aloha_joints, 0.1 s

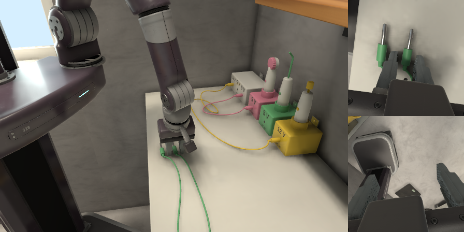R joints 40 -4 18 126 0 41 -40, 262 -358 261, 0 0 -100, 0 -100 0, 94. L joints -13 27 59 78 -23 31 157, 358 167 18, -16 24 -96, 83 55 0, 28. Torso joints 740. Base. Camera 584 -338 477, -35 78 -52, 92 38 -4
[-0.221, 0.465, 1.027, 1.366, -0.400, 0.533, 2.746, 0.29, 0.698, -0.071, 0.307, 2.194, 0.000, 0.712, -0.698, 1.00, 0.740, 0.000, 0.000, 0.000]

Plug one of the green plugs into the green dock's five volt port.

[-0.221, 0.468, 1.032, 1.363, -0.405, 0.526, 2.750, 0.29, 0.698, -0.072, 0.307, 2.194, 0.000, 0.712, -0.698, 1.00, 0.740, 0.000, 0.000, 0.000]
